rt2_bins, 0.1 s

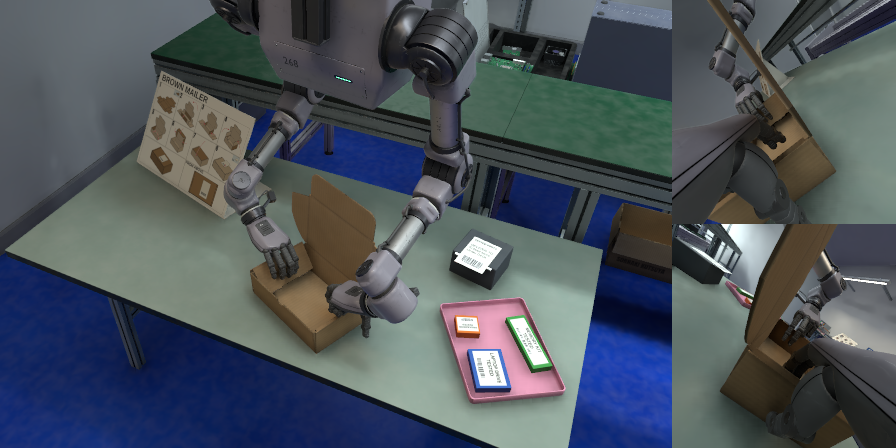R 113 -86 42, 8 29 -95, 25 92 31, 43, tips 15 19 124, 23 76 125, 5 77 125, -13 75 122, -34 74 109. L 157 136 48, -2 -19 -98, 27 94 -19, 96, tips 15 12 123, 26 -105 125, 5 -106 125, -11 -39 65, -27 -37 60. Base. Camera 948 609 1112, -64 -41 -65, -56 83 1

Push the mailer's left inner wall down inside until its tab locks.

0 128 127 125 127 129 128 161 128 129 128 128 128 128 128 128 128 128 128 128 128 127 128 128 128 128 128 128 128 0 128 128 128 128 128 128 128 128 128 128 128 128 128 128 128 128 128 128
